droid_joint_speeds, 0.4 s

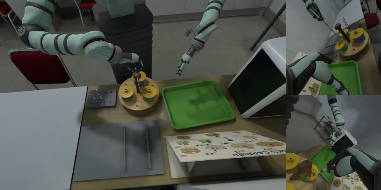R joints 45 42 -46 101 102 -70 -12, 430 -60 309, 1 13 -99, 14 98 13, 0, tips 13 32 104, 20 43 106, 5 44 105. L joints 31 59 -52 103 87 -50 -9, 412 204 202, 0 0 -100, -50 87 0, 81, tips 13 10 103, 17 -88 105, 3 -90 106. Torso joints 394. Base. Camera 829 -149 756, -51 14 -85, 33 94 -4

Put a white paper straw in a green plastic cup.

[0.14, -0.32, -0.15, -0.18, -0.38, 0.11, 0.29, 1.00, 0.000, 0.000, 0.000, 0.000, 0.000, 0.000, 0.000, 0.000, 0.000, 0.00, 0.00, 0.00, 0.00, -0.01, 0.00, 0.01, 0.00, 0.000, 0.000, 0.000, 0.000, 0.000, 0.000, 0.000, 0.000, 0.000, 0.000, 0.000, 0.000, 0.000]
